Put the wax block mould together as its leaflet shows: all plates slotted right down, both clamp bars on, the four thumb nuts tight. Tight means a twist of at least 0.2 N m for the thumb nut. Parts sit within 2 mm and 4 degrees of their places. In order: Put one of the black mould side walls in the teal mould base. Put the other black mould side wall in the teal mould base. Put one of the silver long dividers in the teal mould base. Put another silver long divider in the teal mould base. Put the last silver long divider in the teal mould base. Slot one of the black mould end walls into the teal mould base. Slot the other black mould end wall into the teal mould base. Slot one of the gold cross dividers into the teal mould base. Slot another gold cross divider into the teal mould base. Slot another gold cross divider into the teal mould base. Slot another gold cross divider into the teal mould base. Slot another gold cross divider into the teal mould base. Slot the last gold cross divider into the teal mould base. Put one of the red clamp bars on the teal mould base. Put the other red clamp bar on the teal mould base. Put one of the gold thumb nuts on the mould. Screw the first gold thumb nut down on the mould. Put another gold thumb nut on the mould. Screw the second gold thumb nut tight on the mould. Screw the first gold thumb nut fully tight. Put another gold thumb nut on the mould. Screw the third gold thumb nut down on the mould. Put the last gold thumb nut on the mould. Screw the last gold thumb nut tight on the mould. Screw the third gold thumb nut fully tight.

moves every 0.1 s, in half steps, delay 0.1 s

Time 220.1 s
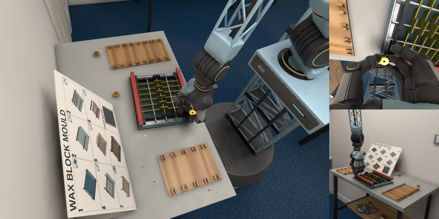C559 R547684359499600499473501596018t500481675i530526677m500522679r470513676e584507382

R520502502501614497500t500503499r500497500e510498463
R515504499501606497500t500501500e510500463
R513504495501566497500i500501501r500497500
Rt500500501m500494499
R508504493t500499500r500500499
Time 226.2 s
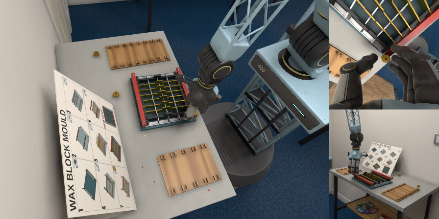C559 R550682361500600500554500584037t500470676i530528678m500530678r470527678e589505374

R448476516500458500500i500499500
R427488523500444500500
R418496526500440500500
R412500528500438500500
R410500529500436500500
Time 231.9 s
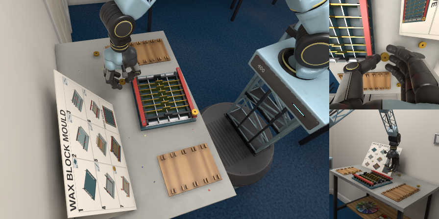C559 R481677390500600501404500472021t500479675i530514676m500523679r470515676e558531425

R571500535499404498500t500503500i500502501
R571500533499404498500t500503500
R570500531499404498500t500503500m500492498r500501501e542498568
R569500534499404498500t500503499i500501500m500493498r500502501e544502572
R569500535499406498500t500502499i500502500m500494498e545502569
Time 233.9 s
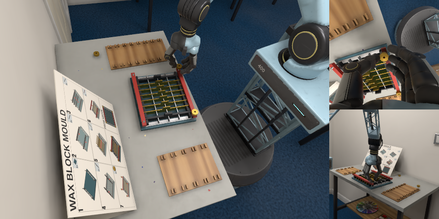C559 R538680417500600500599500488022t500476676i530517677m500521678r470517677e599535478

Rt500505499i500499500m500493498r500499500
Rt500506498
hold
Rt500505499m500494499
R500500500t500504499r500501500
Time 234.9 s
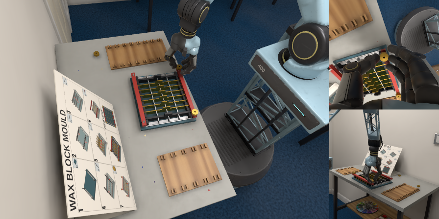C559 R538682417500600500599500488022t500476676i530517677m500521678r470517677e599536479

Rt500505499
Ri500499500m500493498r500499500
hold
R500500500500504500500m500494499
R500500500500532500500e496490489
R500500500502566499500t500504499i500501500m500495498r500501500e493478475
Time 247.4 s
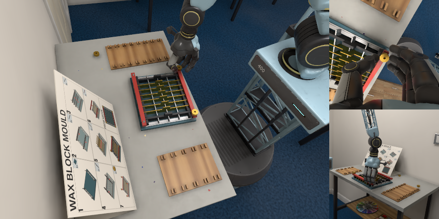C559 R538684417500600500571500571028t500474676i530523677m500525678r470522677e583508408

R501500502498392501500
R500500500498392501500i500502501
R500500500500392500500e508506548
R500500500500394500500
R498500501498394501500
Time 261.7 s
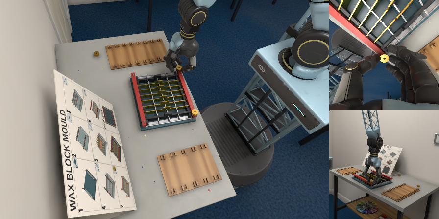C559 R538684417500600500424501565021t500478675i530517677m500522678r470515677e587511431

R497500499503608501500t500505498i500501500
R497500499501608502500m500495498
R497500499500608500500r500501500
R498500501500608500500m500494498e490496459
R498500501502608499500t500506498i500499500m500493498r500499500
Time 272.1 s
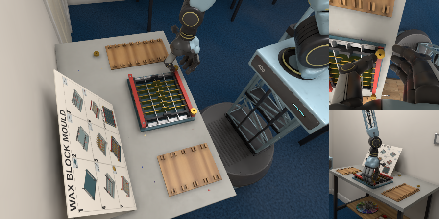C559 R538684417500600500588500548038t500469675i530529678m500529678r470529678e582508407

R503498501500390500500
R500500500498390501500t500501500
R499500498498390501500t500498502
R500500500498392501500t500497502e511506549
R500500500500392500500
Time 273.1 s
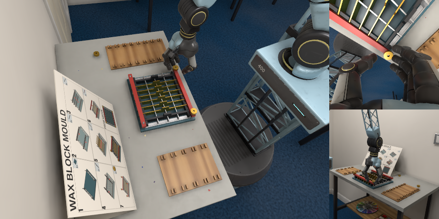C559 R538684418500600500418500557041t500469676i530530678m500532679r470529678e587511431

R501500497500408500500m500495499
R502502499499448498500m500493499
R503502497499484498500m500492499
R503500497m500492499
Rm500492498
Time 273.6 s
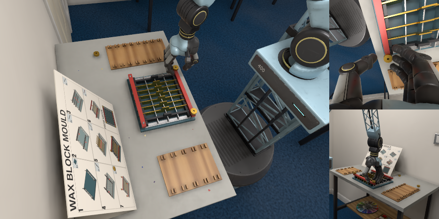C559 R537684417500600500400500496041t500469676i530530678m500533679r470529678e589513440

R499502504t500502500i500497500m500496499r500497500
R488508515t500505500i500494500m500498499r500494500
R481510524t500509500i500491500r500491500
R485506518t500511500i500489500r500489500
Rt500502500i500499500m500499500r500499500
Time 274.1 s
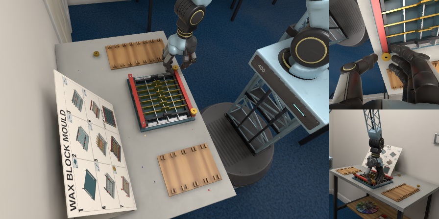C559 R535685420500600500400500496035t500473676i530524678m500531678r470524678e588515443

Rt500506498i500496499m500493499r500496499
Rt500501500i500497500m500498500r500497500
Rt500504500i500495500m500496500r500495500
R500500500t500498501i500496500m500495500r500496500
Rm500491501
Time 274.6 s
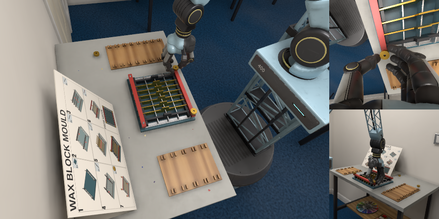C559 R535685421500600500400500497025t500479675i530517678m500527678r470517678e588515443

R500500500500504500500m500489500
R502500499500520500500t500507498i500497499m500499499r500497499
R504500499500536500500t500516494i500493497m500497497r500492497
R506500498500552500500t500521491i500490496m500495496r500490496
R504500499500562500500t500514495i500493498r500494498e497490472
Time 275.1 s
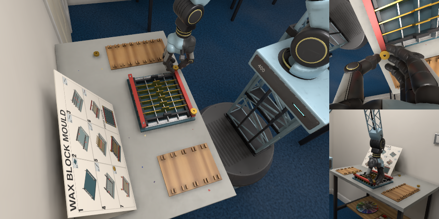C559 R535685421500600500401500511016t500481675i530513677m500520677r470512677e587515441

R502498499500566500500m500493498
R502498499500564500500
R502498499502562499500t500512495m500494498
R500498500502558499500t500511496m500495499
R500500500500548500500t500510496i500496499r500501501e497494480
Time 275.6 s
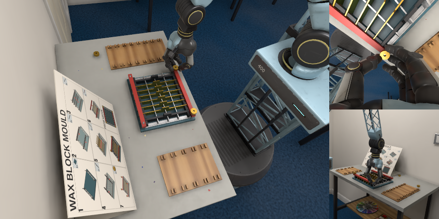C559 R537685420500600500422500563014t500483675i530511677m500520677r470506675e586512432

R498498501501536502500i500497499m500496499
R499498503501520502500
R497500503500508500500t500509496i500498499m500497499r500501500
Rt500508497
Rr500501500
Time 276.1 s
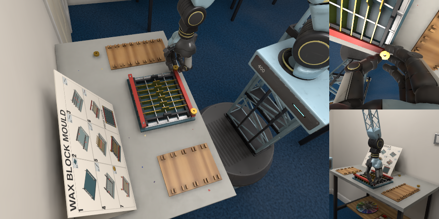C559 R537685419500600500441500580015t500482675i530511677m500520677r470507676e585511429

hold
Rt500509496
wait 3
Rt500511496
hold
hold
Rt500505498m500498499
Rt500499500i500499500m500499500
Ri500501500m500501500r500501500
hold
Rt500500499i500501500m500502500r500502500
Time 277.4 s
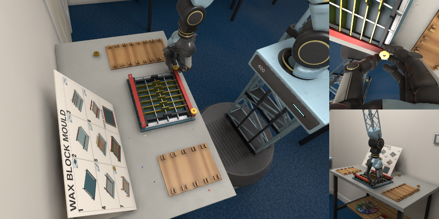C559 R537685420500600500441500581017t500480675i530511677m500520677r470508676e585511429

R498500501502496499500i500501500m500502500r500502500
R496498501500466500500t500496499i500506499m500505500r500506500e504504518
R494498502500432500500t500490501i500513500m500509501r500514502
R493498504500416500500t500486501i500517501m500511501r500517502e510510547
R494498502500412500500t500490501i500512501m500508501r500514502
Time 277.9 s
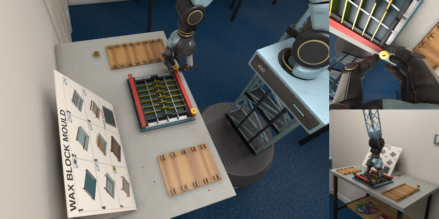C559 R536685420500600500423500564027t500475675i530518677m500526677r470515676e586512432

R494498502498412501500t500497500m500503500
R494500502498418501500
R496500501500450500500m500498500r500502500
Rt500501500m500498500
R499500498500498500500m500497500
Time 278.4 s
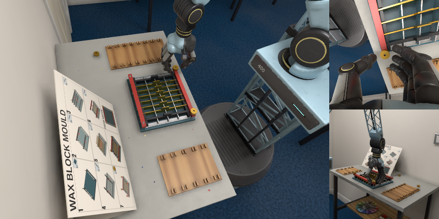C559 R535685421500600500400500498041t500468676i530530678m500532678r470529678e588515443

Rm500498500
hold
Rt500501500i500499500r500498500
R498500501t500505500i500495500m500496500r500495500
R496502501t500508500i500492500m500492500r500491500
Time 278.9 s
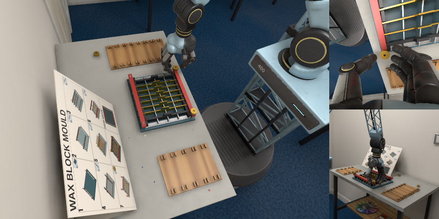C559 R535685421500600500400500497038t500468676i530530678m500529678r470529678e588515443

R497502499t500510500i500490500m500490500r500489500
Rt500511500i500489500m500489500r500490500
Rt500504500i500495500m500495500r500495500
Rt500499500i500495500m500499500r500496500
Rt500507497i500498498m500496498r500497498
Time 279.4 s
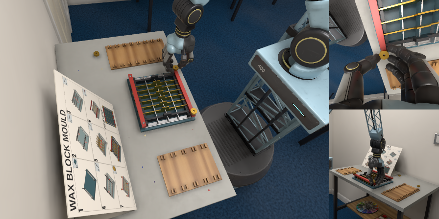C559 R534685421500600500400500497017t500479676i530517678m500519678r470517678e587515443

Rt500515494i500494497m500492497r500493497
Rt500520492i500493497m500490496r500492496
R500500500500504500500m500489496e502502506
R500500500500516500500i500494498m500488496r500496499
R500498500500532500500
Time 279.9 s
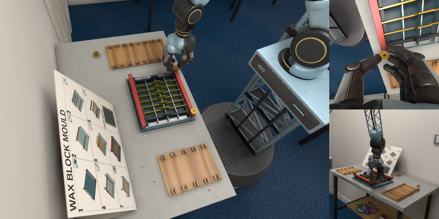C559 R535685421500600500400500498013t500482675i530513676m500519678r470508674e588516443

R501498497500550500500t500515494
R501500497500560500500t500514494
R501500496500566500500t500513495i500496499m500491497r500501501
R500498494500566500500t500511496m500493498e493490468
R500498494500564500500i500497499m500495498r500502501
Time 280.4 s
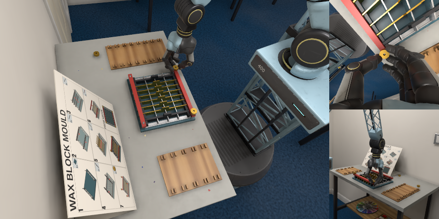C559 R536685421500600500409500541009t500483674i530512676m500515677r470507675e587513436

R498500494500560500500t500510496m500495498
R496500493502552499500t500509496i500498499
R494498496503540501500t500509497m500496499r500502501
R493500498501524502500m500494498
Rt500510496r500501500
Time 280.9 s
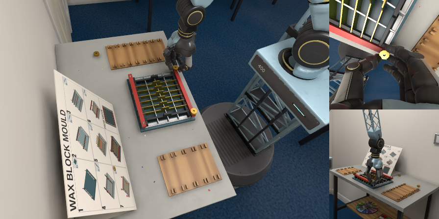C559 R537685420500600500438500578013t500481675i530512676m500517678r470509676e585511429

R494500502500504500500
hold
Rt500508497i500501500m500495498
Rt500503499i500501500m500498499
Rt500499500m500501500
Rr500501500
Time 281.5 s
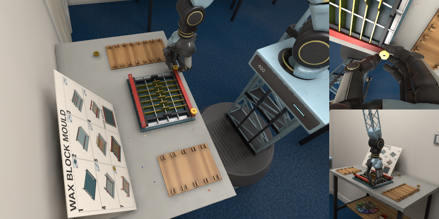C559 R537685420500600500441500581014t500480676i530511676m500518678r470509676e585511428

Ri500502500m500501500r500502500
Rt500500499m500501500
R496498501500494500500t500498499i500504500m500503500r500504500e502502512
R494498502500464500500t500494499i500510501m500507500r500510501e507504525
R495498504500432500500t500490500i500513502m500510500r500515502
R495498504500416500500t500489500i500512502r500514502
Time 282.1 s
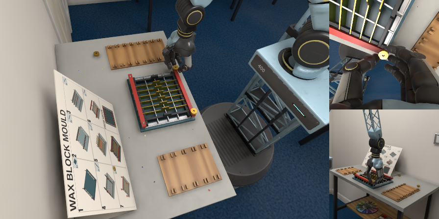C559 R536685420500600500433500574023t500475675i530516676m500521678r470514676e585512431

R495498504498414501500t500494500i500508501r500510501e511514549
R494500502498414501500t500499500
R492500503498420501500
R496500499500448500500e504512530
hold
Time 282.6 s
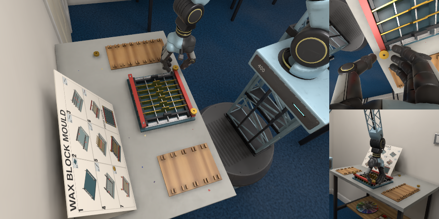C559 R534685421500600500400500505039t500467675i530529678m500529678r470529678e588515442

hold
hold
R500502500t500501500i500499500m500499500r500499500
R500504500t500504500i500496500m500495500r500495500
Rt500508500i500492500m500492500r500492500
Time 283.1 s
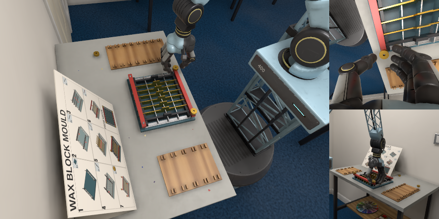C559 R534685421500600500400500497038t500468675i530529678m500529678r470529678e588516444

Rt500510500i500490500m500490500r500490500
R502500499t500511500i500489500m500489500r500489500
Rt500502500i500499500m500499500r500499500
Rt500508498i500496499m500496499r500496499
Rt500515493i500493497m500491496r500493497
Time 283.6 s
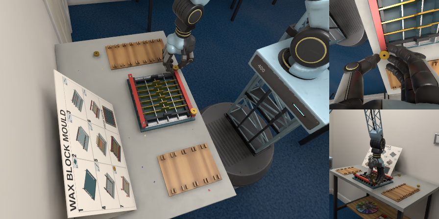C559 R534685421500600500400500497017t500478676i530517678m500519678r470517678e588516443

Rt500521491i500490496m500488496r500489496
R497500499500502500500t500518492m500488496r500492497
R497498499500516500500t500518492i500494498m500486495r500495498
R499498498500532500500
R501498497500550500500i500495499r500499500
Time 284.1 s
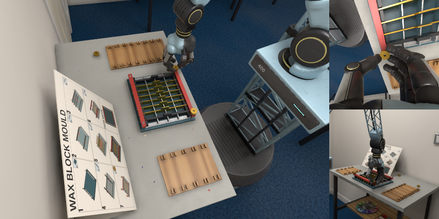C559 R535685421500600500400500502013t500482674i530512675m500518678r470508674e587515443

R502500499500562500500t500517493i500497500e495490472
R501500497500566500500
R501500497500566500500t500515494i500500499r500501501
R499500498500566500500i500500499m500487496
R498498494500562500500t500513494i500496498m500491497
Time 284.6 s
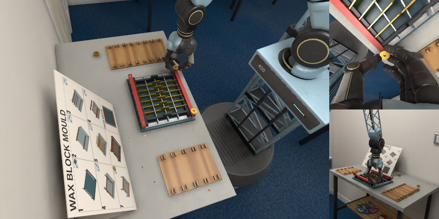C559 R536685421500600500414500551010t500483674i530512676m500516677r470507674e586513435

R496498495500552500500t500512495m500493498r500501500e495496479
R494498496500540500500t500511496i500496499m500493498
R493498498500524500500
hold
Ri500498499r500501501
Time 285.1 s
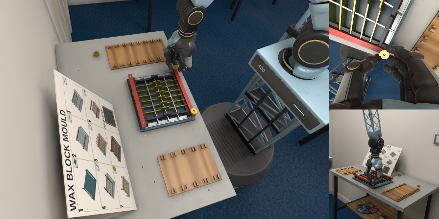C559 R537685420500600500440500580012t500482675i530512676m500517678r470509675e585511430

R494500500t500512495
Rt500509497i500499500m500494498
Rt500503499m500498499r500500499
Rt500499500i500501500m500501500
hold
Ri500502500m500501500r500501500
Rt500500499i500502500m500501500r500502500
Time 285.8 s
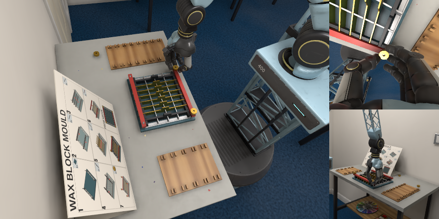C559 R537685420500600500441500581016t500479676i530512676m500518678r470509674e585511430

R496500501500496500500t500498499i500504500m500503500r500504500
R494498502500466500500t500494500i500511501m500507500r500510502
R494498502500432500500t500489500i500514501m500510500r500515503
R495498504500416500500t500488500i500512501r500514503e511510543
R494498502500412500500t500494500i500507501m500505500r500510502
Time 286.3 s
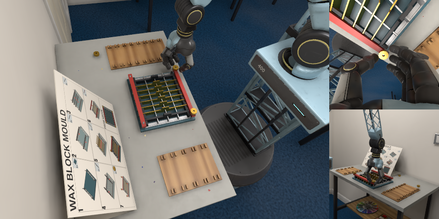C559 R536685420500600500418500557032t500471676i530524677m500526678r470521677e586512433

R494498502498412501500t500499500
R494500500498420501500t500502500e510516547
R496500501500450500500i500501500r500502500
Rr500501500
hold
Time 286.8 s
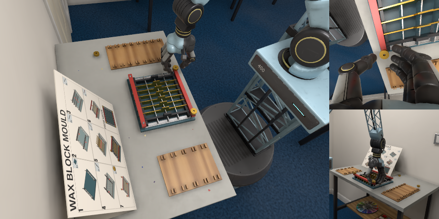C559 R534685421500600500400500497038t500468676i530529678m500529678r470529678e588516443

hold
R501502502t500501500i500499500m500498500r500498500
R501504502t500504500i500495500m500495500r500495500
Rt500508500i500492500m500492500r500492500
R500502500t500510500i500490500m500490500r500490500
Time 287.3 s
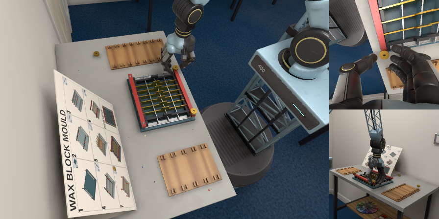C559 R534685421500600500400500497033t500470676i530527678m500526678r470526678e588516443

Rt500511500i500489500m500490500r500490500
Rt500504500i500495500m500495500r500495500
Rt500504500i500496500m500499500r500496500
Rt500505498i500498499m500496498r500498499
Rt500512495i500495498m500492497r500494498
R500500500500502500500t500516493i500493497m500490496r500493497
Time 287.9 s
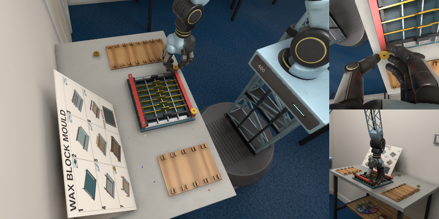C559 R534685421500600500400500497017t500479676i530516678m500519678r470516678e587516443

R500500500500516500500
R500498500500532500500t500515494i500494498m500488496r500496498
R502498499500548500500m500489497
R504500499500560500500e495490474
R504500499500566500500i500497499
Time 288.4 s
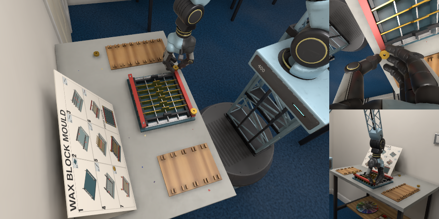C559 R535685421500600500402500518012t500482675i530511676m500517677r470508675e587514440

R502500499500568500500t500513495i500499500
R501500497500566500500t500512495i500498499m500491497r500500501
R498498494500560500500t500511496i500496498m500495498r500501501
R496498495500550500500t500509497i500497499m500496499e495496479
R494500494500540500500t500508497i500497499m500497499r500501501
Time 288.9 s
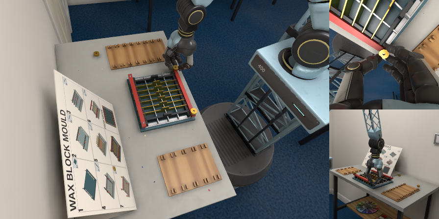C559 R537685421500600500427500569007t500483674i530513677m500514677r470508675e586512432

R494500494500524500500r500502501
Rt500509497i500495498m500497499r500500501
Rt500507497
Rt500507498i500494499
Rt500506498i500495499m500498500r500501500
Rt500501499i500499499m500503500r500505500
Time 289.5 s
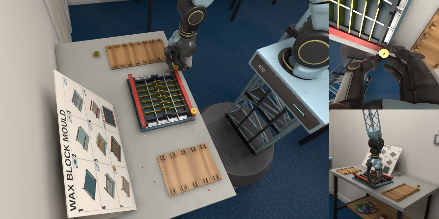C559 R538685421501600500441500581004t500484674i530516678m500512677r470509677e585511430

Rt500491501i500508500m500511501r500514501
Rt500485501i500511500r500518501
Rt500485501i500513500m500515501r500515501
R496500499500502500500t500488501
R501498502500496500500t500495500i500504500
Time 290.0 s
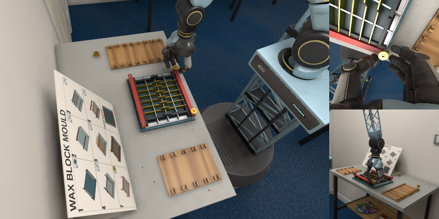C559 R536685420500600500441500581032t500470676i530527678m500525678r470527678e585512429

R499498503500466500500t500499500m500502500
R497498503500432500500
R495498504500416500500e510512547
R494498502500412500500
R494500502500412500500
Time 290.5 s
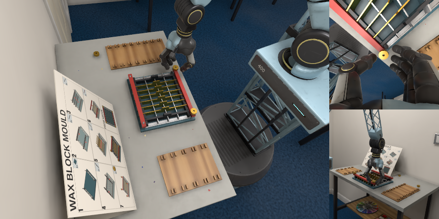C559 R535685421500600500410500543039t500468676i530529678m500529678r470529678e586513435

R494500500498420501500
R496500501498450501500
R498498501500482500500
R499500498
hold
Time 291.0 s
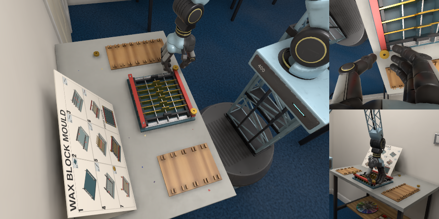C559 R534685421500600500400500496039t500468676i530529678m500529678r470529678e588515443

hold
hold
R499500498t500503500i500497500m500497500r500497500
Rt500507500i500494500m500493500r500494500
R499502498t500510500i500491500m500490500r500491500
Rt500511500i500489500m500489500r500489500
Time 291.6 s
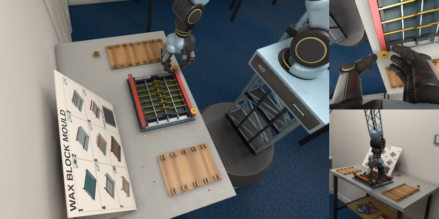C559 R534685421500600500400500497033t500470676i530527678m500527678r470527678e588515443

R500500500t500502500i500499500m500499500r500499500
Rt500509497i500496499m500495499r500496499
Rt500515493i500494497m500493497r500493497
Rt500516493i500492497m500491497
Rt500515494i500494498r500494498
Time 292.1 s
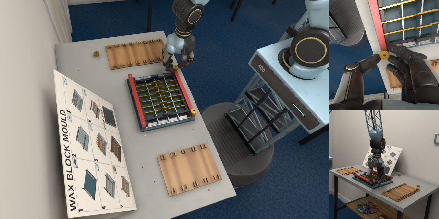C559 R534685421500600500400500497015t500480675i530518677m500518678r470517677e587516443

R497498499500502500500t500516494i500496499m500491497r500496499
R497498499500516500500t500518493i500496499m500489496r500496499e502500499
R499498498500534500500
R501498497500550500500t500519492i500494499m500487496r500497499
R501500497500560500500
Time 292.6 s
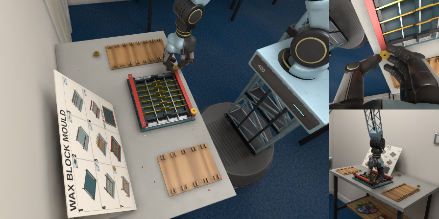C559 R535685421500600500400500509012t500482674i530513675m500517677r470510675e588515442

R501500497500566500500t500517493i500496499
R499500498500568500500t500516493i500498499e492492471
R499500498500566500500t500515494i500499500r500501501
R499498496500560500500t500514495i500497499m500490497
R496498495500550500500t500512495m500494498
